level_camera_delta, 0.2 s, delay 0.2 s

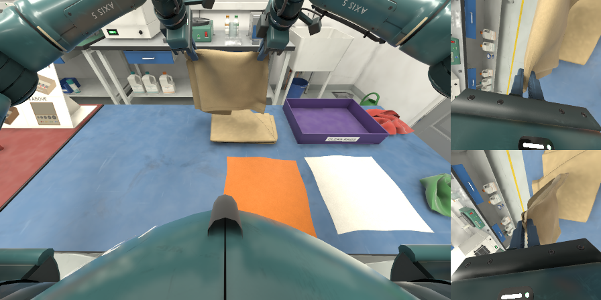R 113 158 542, -14 79 60, 0 61 -79, 8. L -98 155 537, 16 78 60, -1 61 -79, 11. Base. Head 0 49. Camera 471, 0 75 66, 100 0 0

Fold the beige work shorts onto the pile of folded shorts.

R533504539515500500497 L533504539515500500496 B500500500 E499500
